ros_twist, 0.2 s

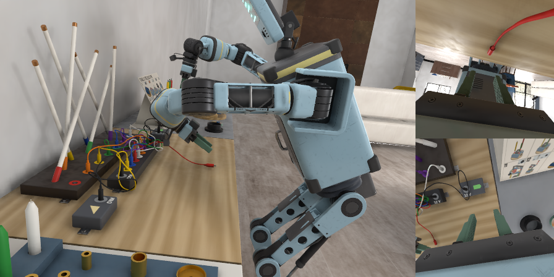R 528 -296 232, 19 0 -98, 1 -100 0, 40. L 366 69 80, -82 -5 -57, 7 -100 -1, 41. Base. Camera 327 1158 421, 4 -96 -27, -99 -6 9

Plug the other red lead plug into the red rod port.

right_twist: {linear: {x: -0.144, y: -0.152, z: 0.054}, angular: {x: 0.00, y: 0.30, z: 0.01}}
right_gripper: {position: 0.040}
left_twist: {linear: {x: -0.002, y: -0.003, z: -0.015}, angular: {x: 0.00, y: 0.00, z: 0.00}}
left_gripper: {position: 0.041}
cmd_vel: {linear: {x: 0.000, y: 0.000}, angular: {z: 0.00}}
